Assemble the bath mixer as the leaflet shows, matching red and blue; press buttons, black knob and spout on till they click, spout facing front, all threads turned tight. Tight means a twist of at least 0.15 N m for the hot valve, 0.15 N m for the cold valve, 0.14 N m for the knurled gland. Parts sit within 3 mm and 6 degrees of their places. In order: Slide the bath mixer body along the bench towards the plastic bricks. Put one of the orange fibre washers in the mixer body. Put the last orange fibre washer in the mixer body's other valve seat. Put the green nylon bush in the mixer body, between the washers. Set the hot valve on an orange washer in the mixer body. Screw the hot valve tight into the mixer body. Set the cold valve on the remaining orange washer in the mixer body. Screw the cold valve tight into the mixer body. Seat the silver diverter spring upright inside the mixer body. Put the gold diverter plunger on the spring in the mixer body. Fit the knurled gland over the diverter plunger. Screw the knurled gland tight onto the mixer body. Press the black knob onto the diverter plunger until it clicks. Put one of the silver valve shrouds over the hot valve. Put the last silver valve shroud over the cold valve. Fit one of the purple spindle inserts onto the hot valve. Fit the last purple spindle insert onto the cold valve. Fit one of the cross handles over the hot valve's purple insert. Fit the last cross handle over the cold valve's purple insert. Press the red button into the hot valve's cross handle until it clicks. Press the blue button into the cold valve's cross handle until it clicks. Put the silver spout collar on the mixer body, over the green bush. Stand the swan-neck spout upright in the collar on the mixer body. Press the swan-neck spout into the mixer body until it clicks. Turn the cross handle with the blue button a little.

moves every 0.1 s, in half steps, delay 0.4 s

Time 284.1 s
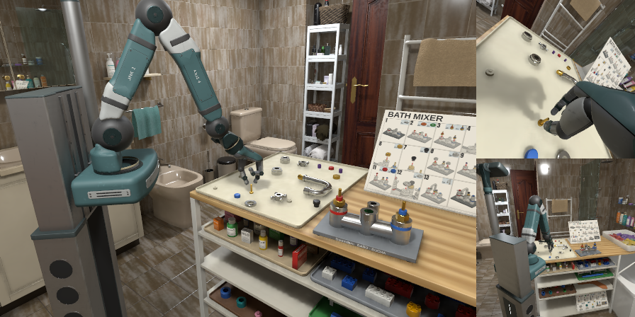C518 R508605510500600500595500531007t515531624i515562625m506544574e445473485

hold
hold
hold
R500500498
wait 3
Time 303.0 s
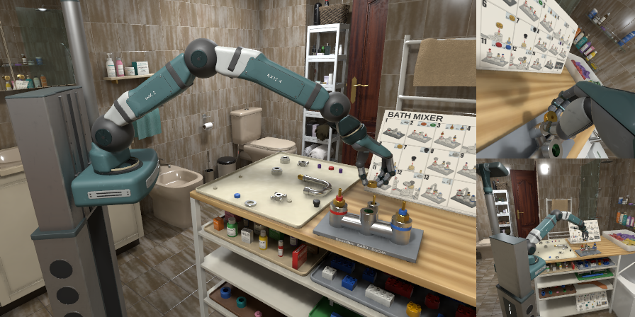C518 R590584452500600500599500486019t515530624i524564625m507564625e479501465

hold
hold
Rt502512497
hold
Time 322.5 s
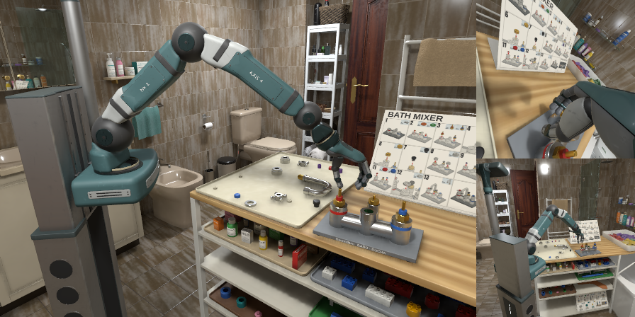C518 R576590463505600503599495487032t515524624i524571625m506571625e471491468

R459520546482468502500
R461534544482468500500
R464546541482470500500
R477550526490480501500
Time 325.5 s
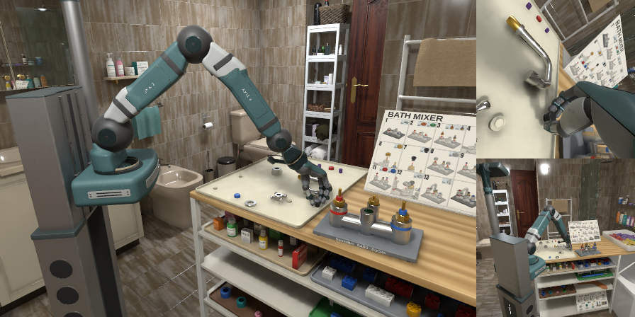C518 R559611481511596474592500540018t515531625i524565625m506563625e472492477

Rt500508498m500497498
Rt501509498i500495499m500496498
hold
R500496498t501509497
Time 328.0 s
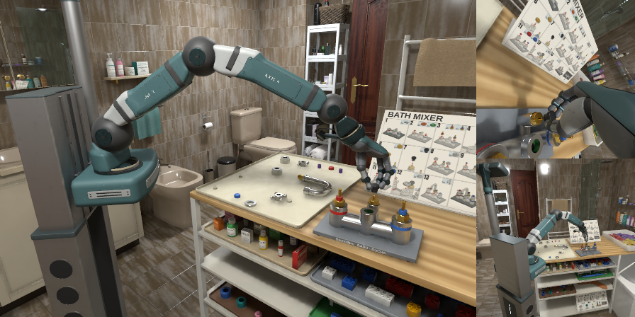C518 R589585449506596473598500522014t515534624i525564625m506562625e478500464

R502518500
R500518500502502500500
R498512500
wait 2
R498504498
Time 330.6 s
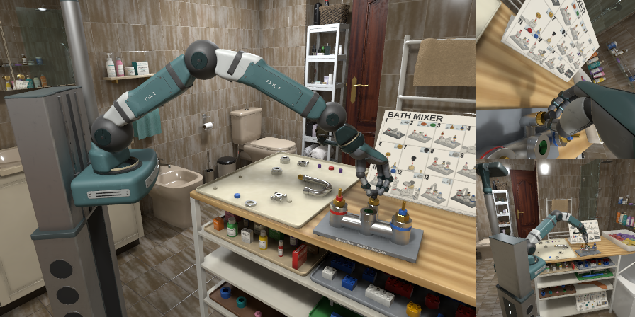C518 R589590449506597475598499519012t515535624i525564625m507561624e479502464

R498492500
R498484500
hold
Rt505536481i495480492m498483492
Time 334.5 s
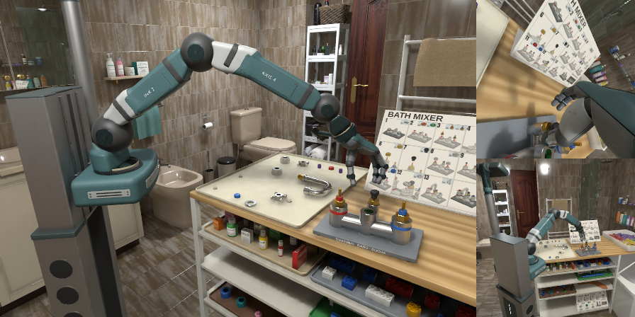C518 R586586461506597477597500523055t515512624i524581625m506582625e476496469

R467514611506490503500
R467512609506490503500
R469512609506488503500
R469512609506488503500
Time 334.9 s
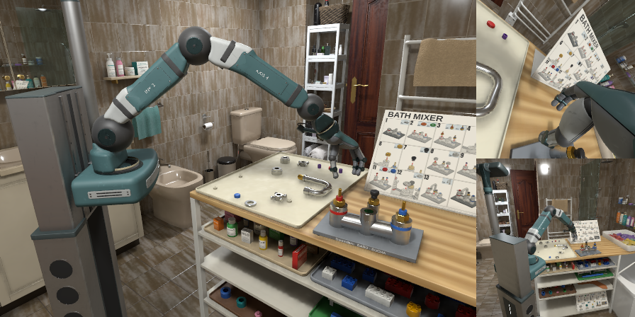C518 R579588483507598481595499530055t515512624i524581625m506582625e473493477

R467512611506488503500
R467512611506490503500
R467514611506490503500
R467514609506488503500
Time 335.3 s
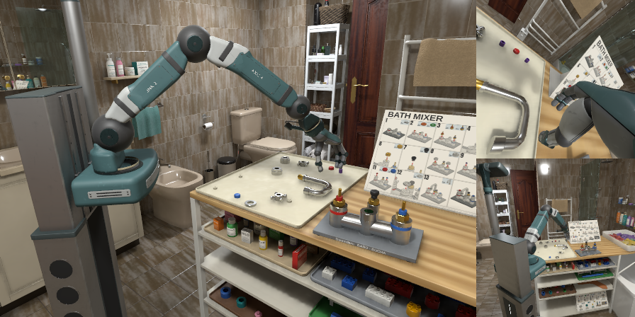C518 R573591505507599486593499537055t515512624i524581625m506582625e471491485

R467512609506488503500
R467512611506490503500
R467512611506490505500
R467512611506490505500
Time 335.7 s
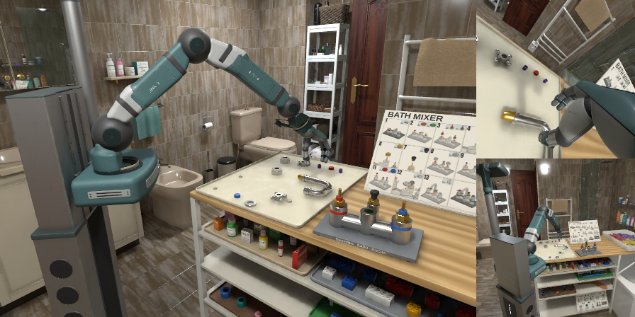C518 R567594528506599490590499545055t515512624i524581625m506582625e470492494

R467512609506488503500
R467512609506490503500
R469514609506490503500
R469514608504490504500
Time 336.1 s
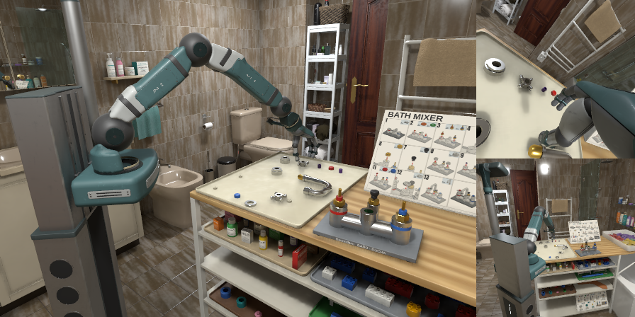C518 R560596550504600494586500551055t515512624i524581625m506582625e469496503

R470514598504492504500
R479518570504494502500
R488522539
R494518516
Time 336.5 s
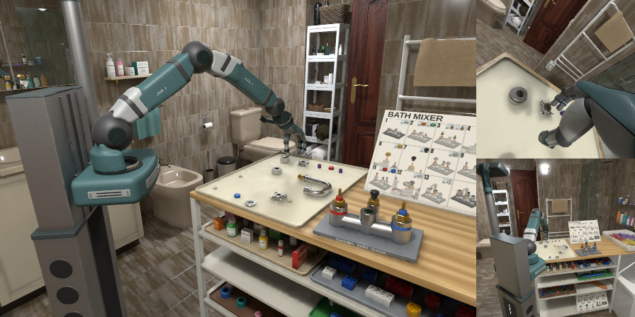C518 R554599573502600498582500558055t515512624i524581625m506582625e468501512

hold
hold
hold
hold
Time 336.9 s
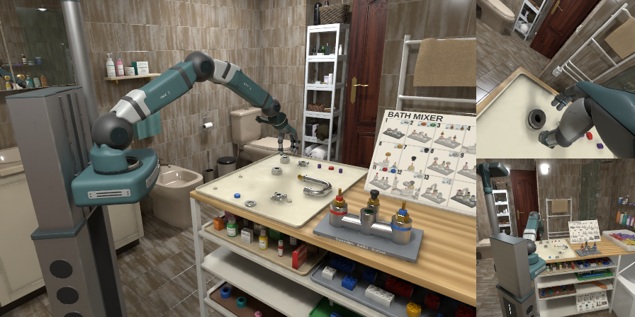C518 R550603587500600499579501561055t515512624i524581625m506582625e468508519

R491510507500498500500
R485520513
R487528511500498500500
R496528504
R500528500
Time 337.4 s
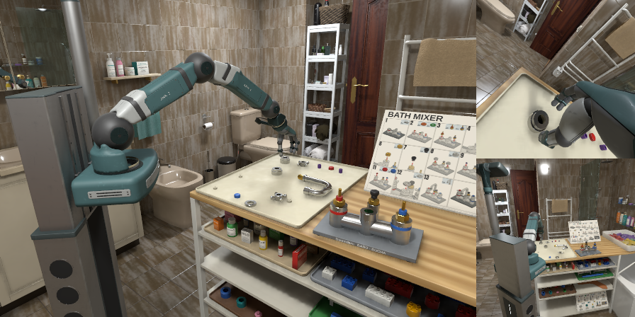C518 R550604588500600500579500562055t515512624i524581625m506582625e468509520

R500524500
R500514500
R500504500
hold
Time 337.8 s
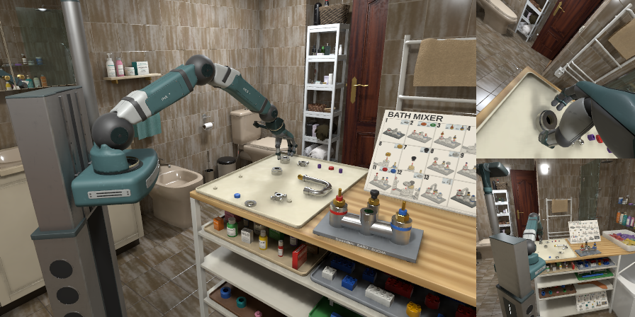C518 R548609590500600500578500563055t515512624i524581625m506582625e469511521

hold
Rt500505500i500495500m500495500
hold
Rt500505500i500495500
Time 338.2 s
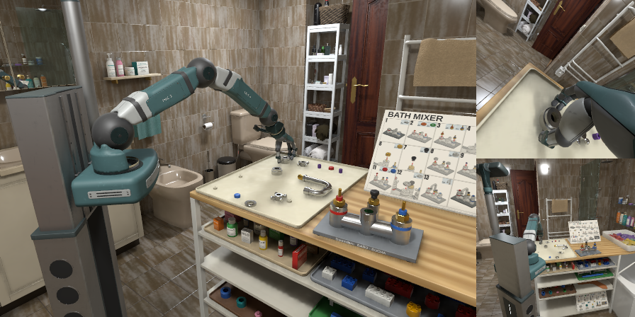C518 R548612590500600500578500563055t515512624i524581625m506582625e469513522

Rt500504500i500495500m500496500
Rt500504500m500496500
Ri500496500m500496500
Rt500504500i500496500m500496500
Rt500499500i500501500m500496500
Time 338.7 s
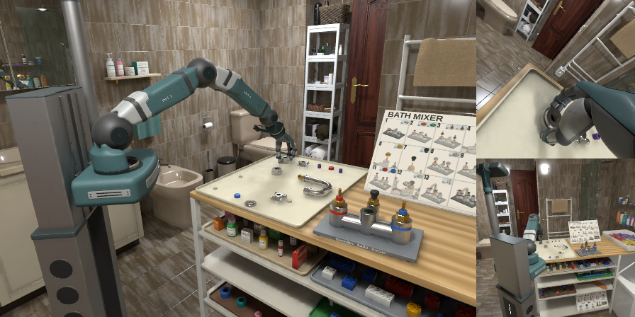C518 R548612590500600500578500563045t515517624i524576625m506577625e469513522

Rt500502500i500499500m500499500
Rt501508499i500497500m500498500
Rt501514498i499494499m500496499
Rt501511498i499496499m500496499
Ri499495499m500495499
hold
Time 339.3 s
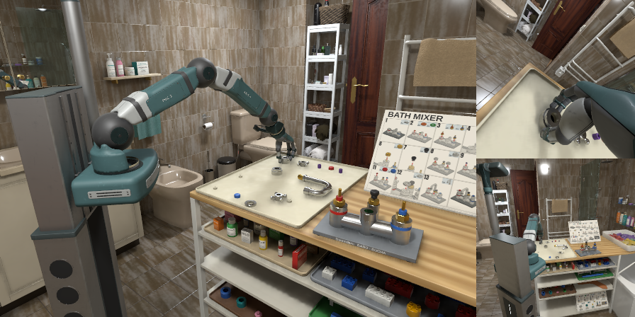C518 R548612590500600500578500563040t515518624i524573625m506573625e469513522

Ri500494499
hold
Rt500510498m500494498
R501488494i499494499
R502468484500502500500t500511498
R506456456500506500500
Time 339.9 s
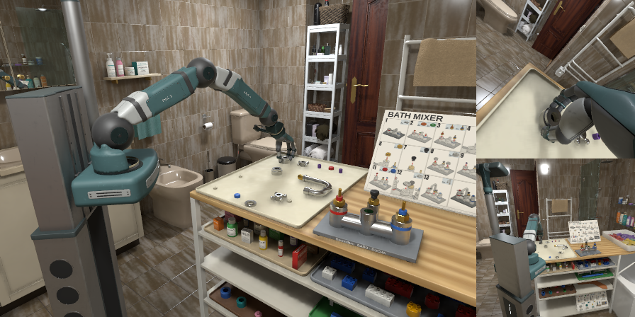C518 R548612590500600500578500563037t516520624i524572625m506573625e469513522

R510458423500510500500t500512498
R514468399500514500500
R515474391500516500500t501513498i499494499m500494498
R517476389500518502500
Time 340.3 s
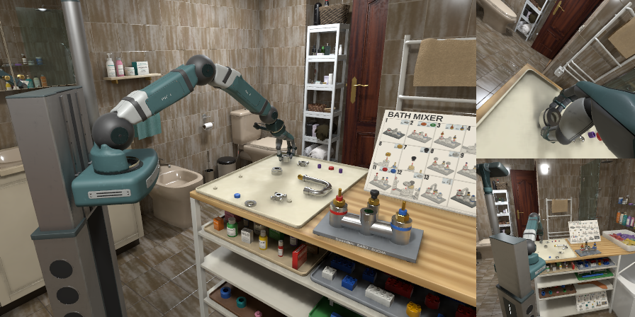C518 R548608588500600500579500562037t515520624i524572625m506572625e469510521

R517476387500518502500
R517476387498518500500
R517476387498518500500
R519474387498518500500
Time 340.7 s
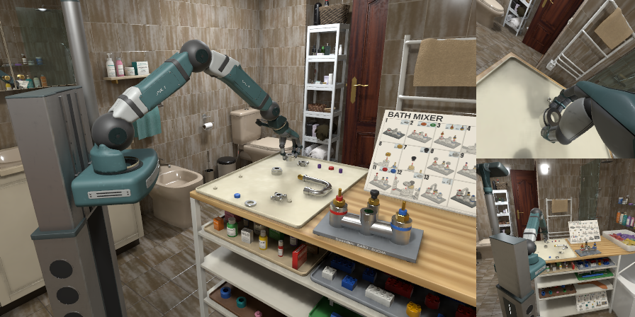C518 R550602568501600500585499553037t515520624i524572625m506572625e467499512

R519474387500520502500
R517476387500520502500
R515478387498520500500
R517476387498518500500
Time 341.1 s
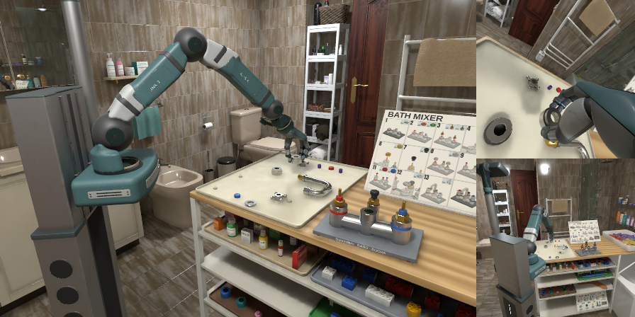C518 R553597545500600500591500542037t515520624i524572625m506572625e466491501

R519474385498520500500
R517476385500520500500
R517476385500522500500
R517476387500520500500
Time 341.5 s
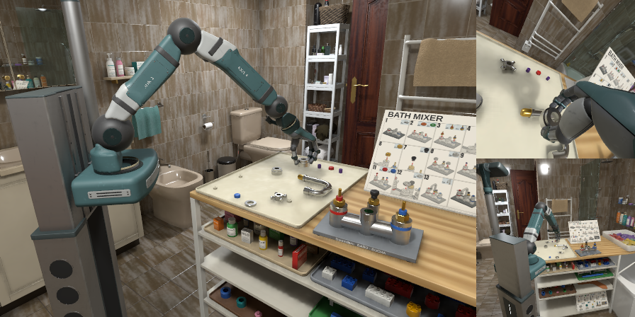C518 R557592522500600500596500529037t515520624i524572625m506572625e463486491

R517476385498520500500
R515476385498520502500
R515476385500520500500
R515474385500520500500
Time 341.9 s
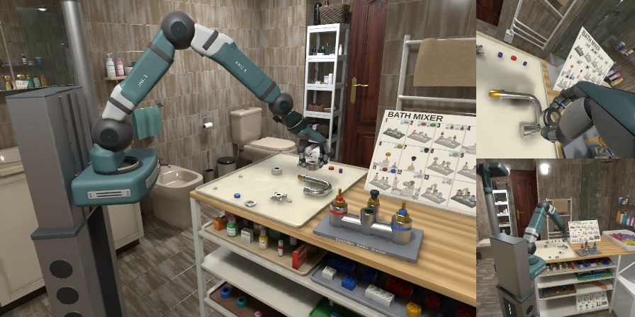C518 R560587499500600500599500514037t515520624i524572625m506572625e461482482

R515476385500520500500
R515476387500520500500
R515478389500520500500
R513490409500514500500
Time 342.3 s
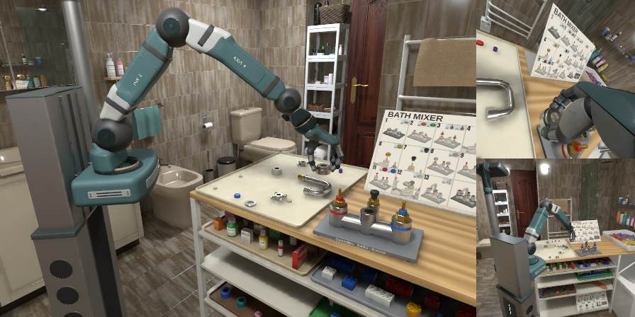C518 R563582477500600500600500499037t515520624i524572625m506572625e460481474

R508508442498508500500
R503518472
R501510490500502500500
hold
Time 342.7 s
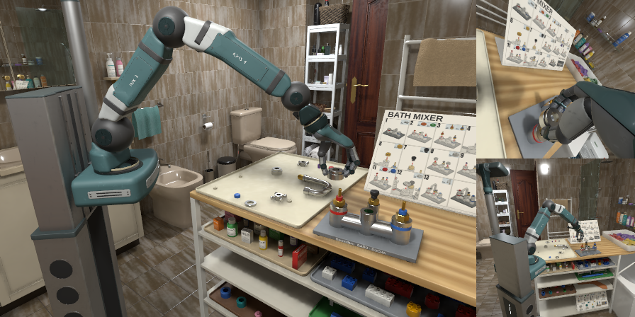C518 R566577454500600500599500485037t515520624i524572625m506572625e460481467

hold
hold
hold
hold
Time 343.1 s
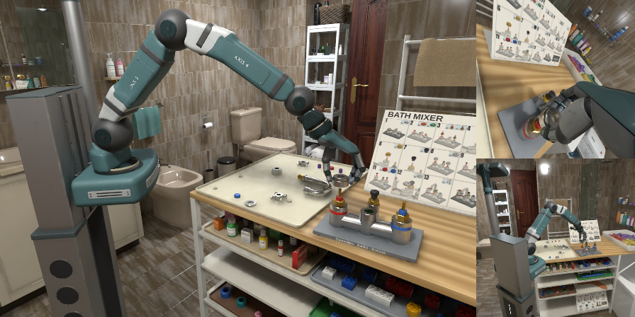C518 R567580449500600500598500482037t515520624i524572625m506572625e462483464

hold
R500510500
R502520502
R502524502
R500522500
R498524500
R500528500
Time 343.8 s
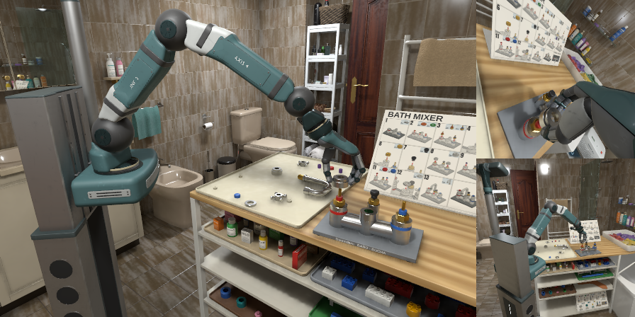C518 R567581449500600500598500482037t515520624i524572625m506572625e462483464

R500530500
R500530500
R500526500
R500524500
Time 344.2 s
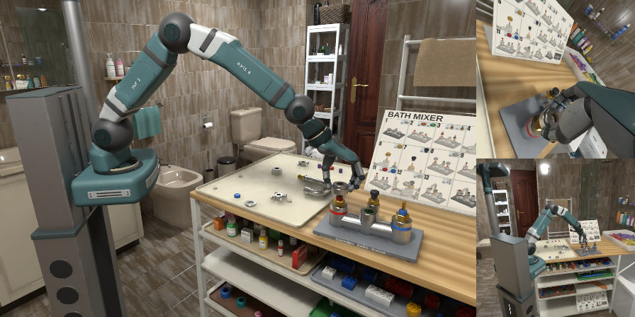C518 R567586449500600500598500482037t515520624i524572625m506572625e465485464

R500520500
R500514500
hold
R500502500
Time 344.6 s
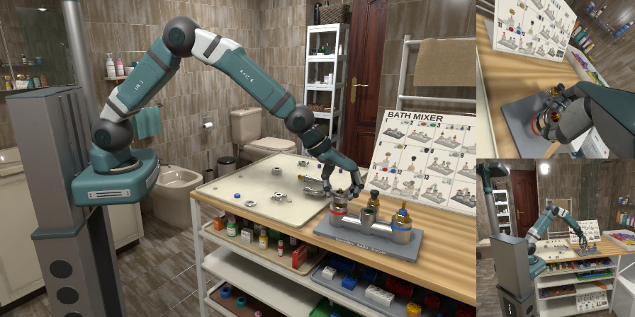C518 R567592449500600500598500482037t515520624i524572625m506572625e467488463

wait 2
Rt500507499i499497499m500497499
Rt500501500i500500501m500499500
Rt500498500i500502500m500502500
Rt500496500i500504500m500504500
Rt500492500i500509499m500508500
Ri500508500m500508500
Rt500496500i500505500m500505500
hold
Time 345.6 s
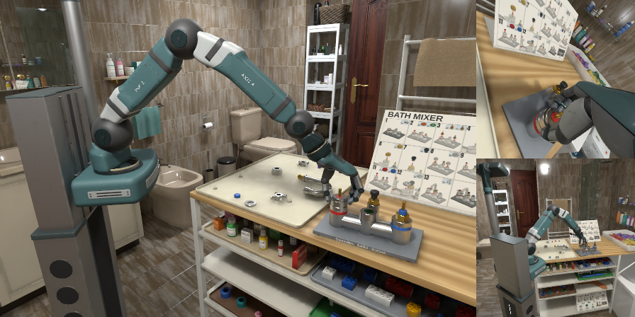C518 R567594449500600500598500482039t515519624i524573626m506573625e468489463

hold
hold
hold
hold
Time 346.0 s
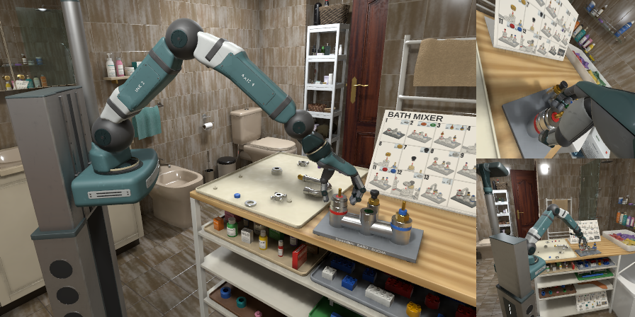C518 R567594449500600500598500482055t515512624i524582625m506582625e469489463

R498486504500498500500
R495462512
R488454537500494500500
R479466572500488500500
R470488598500482500500
R469504608500480500500
R467514611500480500500
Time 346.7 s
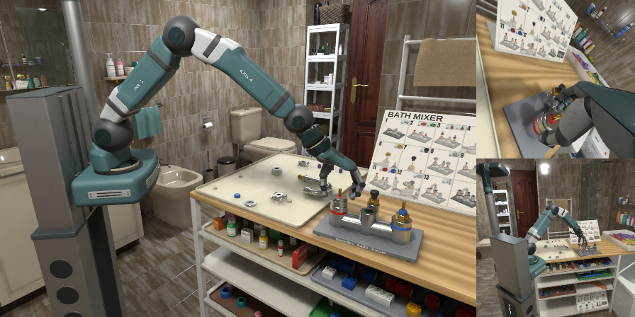C518 R566590451500600500599500483055t515512624i524582625m506582625e467487464

R467516611500480500500
R467516613500480500500
R469516613500478500500
R467516613500478502500
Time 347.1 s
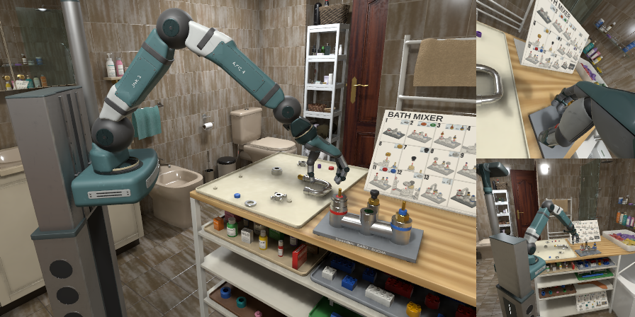C518 R561588470500600500600500496055t515512624i524582625m506582625e462482470

R467518613502478502500
R467516613502478500500
R467516611502478500500
R467516611500478500500
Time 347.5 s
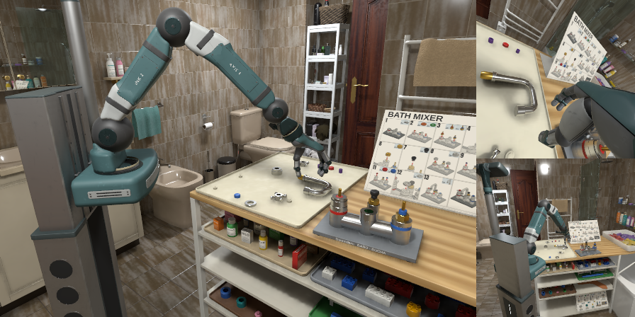C518 R554591493500600499599500511055t515512624i524582625m506582625e460481478

R467516613500478500500
R465518615502478500500
R465518613502478500500
R465516611500478500500
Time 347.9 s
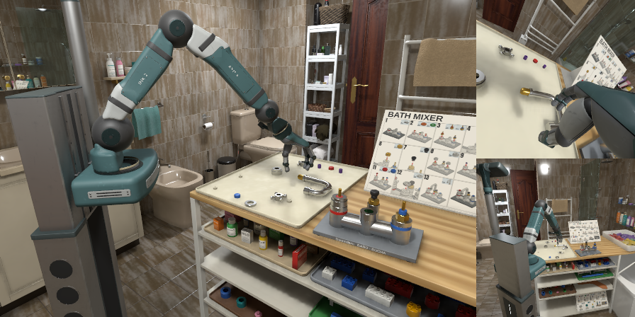C518 R548595515500600499596500527055t515512624i524582625m506582625e459481486

R467516607500480500500
R473520588502484500500
R482524557502490500500
R489522527
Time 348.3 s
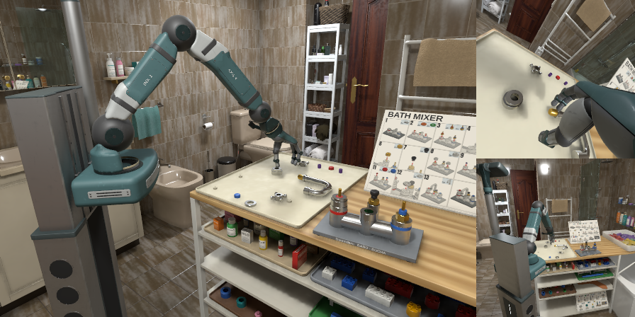C518 R541598538500600499591500542055t515512624i524582625m506582625e459484495

hold
R498502504
hold
hold
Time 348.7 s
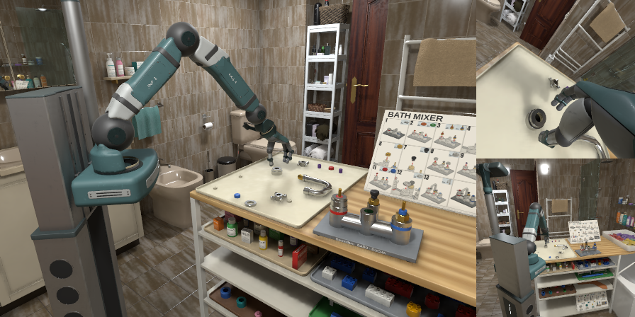C518 R537603553500600500586500551055t515512624i524582625m506582625e460487503

hold
R497510508500498500500
R494522516500496500500
R495530514
R497530506
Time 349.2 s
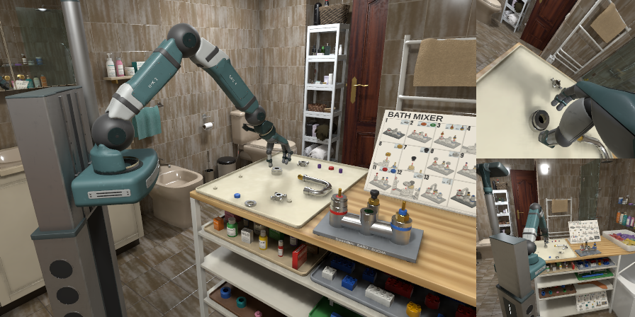C518 R536604554500600500586500551055t515512624i524582625m506582625e460488504

R498526500
R498524498
R500514500
hold
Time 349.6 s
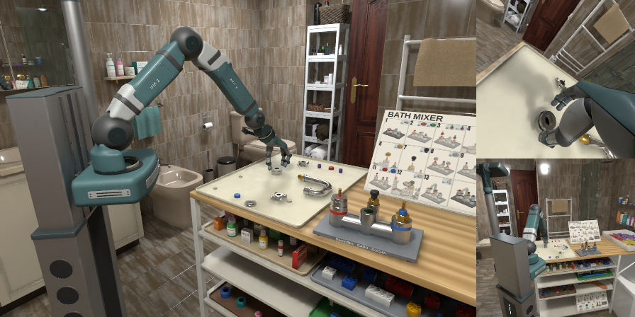C518 R535608556500600500585500552055t515512624i524582625m506582625e462490506

hold
hold
Rt500506500i500495500m500495500
hold
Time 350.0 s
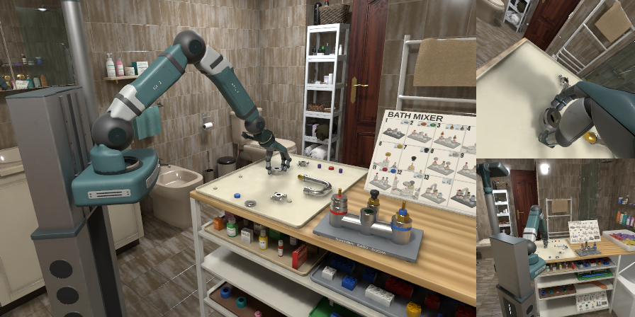C518 R535612556500600500585500552055t515512624i524582625m506582625e464493507

Rt500506500i500495500m500495500
Rt500504500i500495500m500495500
Rt500504500i500495500m500495500
Ri500495500m500495500
Rt500499500i500495500m500501500
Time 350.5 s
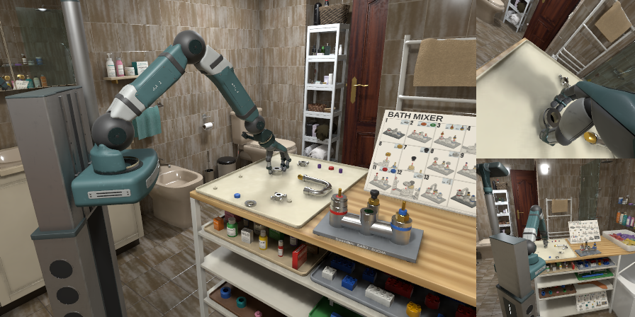C518 R535612556500600500585500552046t515516624i524577625m506578625e464493507

Rt500500499i500499500m500499500
Rt500506499i500499499m500498499
Rt501511498i499497499m500495499
Rt501507500i499498500m500497500
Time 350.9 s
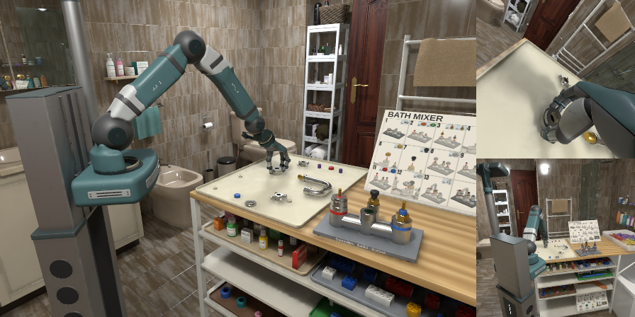C518 R535612556500600500585500552039t515519625i524572625m506573625e464493507

Rt500507500i499497500
Rt500508499m500496499
Ri500496499
Rt500510498i500494499m500494498
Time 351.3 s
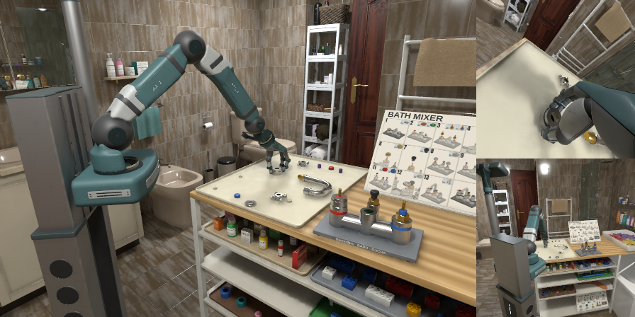C518 R535612556500600500585500552037t515520624i524572625m506573625e464493507

R501488494
R504466482500502500500
R512450457500508500500
R523452426500514500500
R532460403500520500500
R535462395500522500500
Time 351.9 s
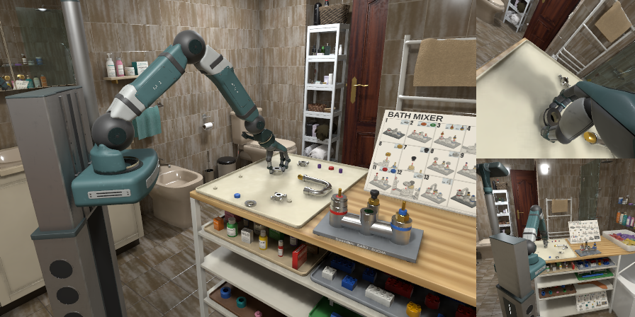C518 R535611556500600500585500552037t515520624i524571625m507573625e463492507

R533464393500522500500t501511498m500494499
R533464391500522500500t501513498i499494499m500493499
R535466389498522500500t501514497m499492498
R537464389498522500500i499493499
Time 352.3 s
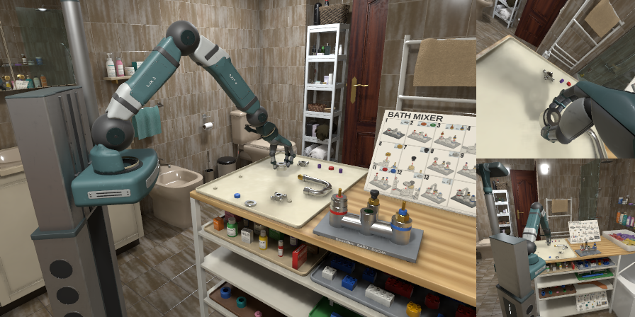C518 R539602542500600500590500544037t515520624i524571625m507573625e460486499

R537466391498522500500
R539468391500522500500
R541470391498522500500
R545470392498520500500
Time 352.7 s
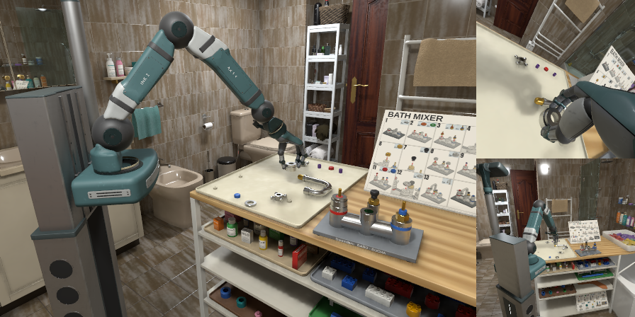C518 R546595521500600500596500529036t515520624i524571625m507573626e458481489

R549472392498520500500
R553476395500520500500
R557480395500520500500
R560482397500518500500
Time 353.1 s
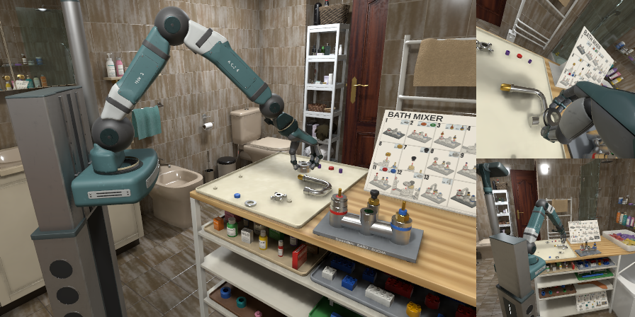C518 R553588499500600500599500514036t515520624i524571626m506572625e458480481

R562482400498516500500
R566484402498516498500
R568486402500514498500
R568488404500514500500
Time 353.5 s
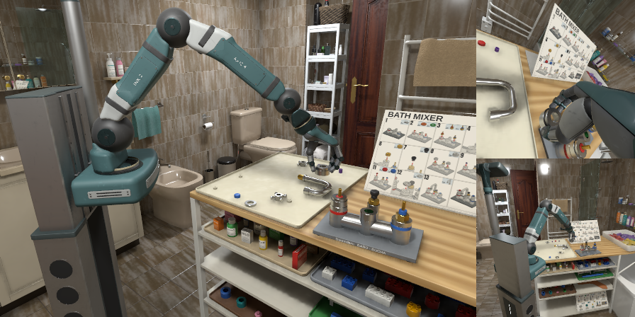C518 R564583478500600500600500500036t515520624i524571626m506572625e461482474

R568488404500514500500
R568488406498512498500
R568488406498512498500
R567490408500512498500
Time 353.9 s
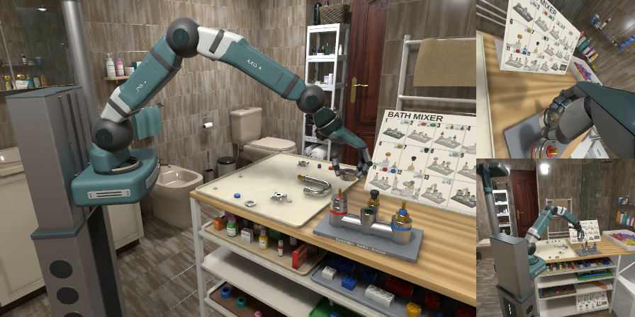C518 R577580458500600500599500488036t515520624i524571626m506572625e469489467

R554500425500510498500
R533514453
R514516479
R505508492t500510499i499495499m501495499
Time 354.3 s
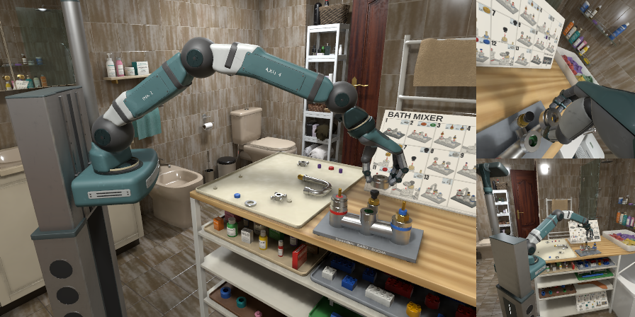C518 R591577439499600500598501479036t515520624i524571626m506572625e479502459

hold
hold
hold
hold
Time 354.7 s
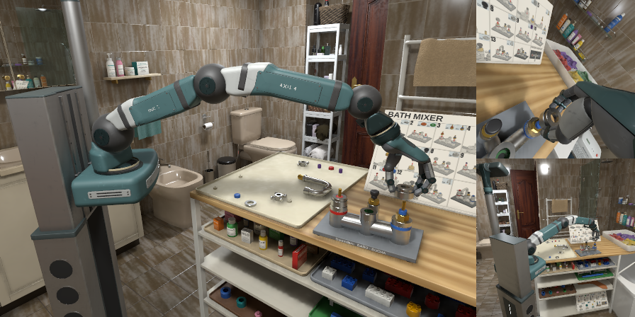C518 R599579428499600500597501475036t515520624i524571626m506572625e485516454

hold
R500500500500500500500
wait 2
R502510502
R502518502
